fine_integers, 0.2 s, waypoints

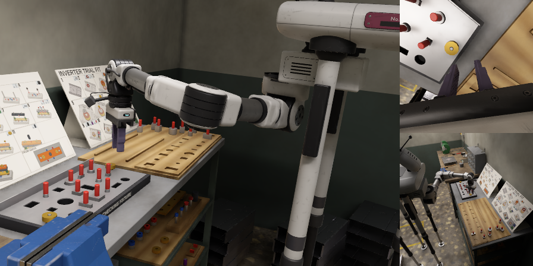R 662 209 948, -1 1 -100, 85 -53 -1, 30. Camera -30 1107 1294, 42 -87 -25, -89 -45 9
66184,20915,94811,-27411,-15143,22,3016

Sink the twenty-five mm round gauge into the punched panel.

68594,16048,94811,-27280,-15540,78,3016
